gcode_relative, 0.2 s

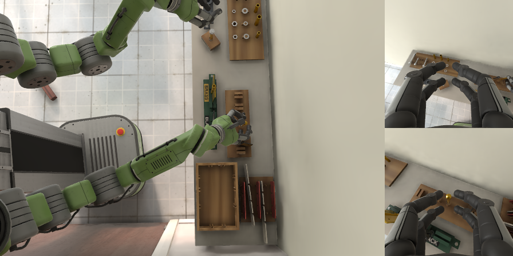R 682 -14 119, 63 20 -75, 31 -95 0, 19, tips 18 -18 146, 18 18 146, -18 18 147, -18 -18 147. L 619 308 321, 73 6 -69, 8 -100 -1, 11, tips 18 13 146, 18 -14 147, -18 -14 146, -18 14 146. Camera 495 -158 1261, 2 14 -99, 99 -14 0

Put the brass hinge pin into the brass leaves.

T1 G91 G1 X0.0 Y0.1 Z-11.7 A0.0 B0.0 C0.0 S19.7
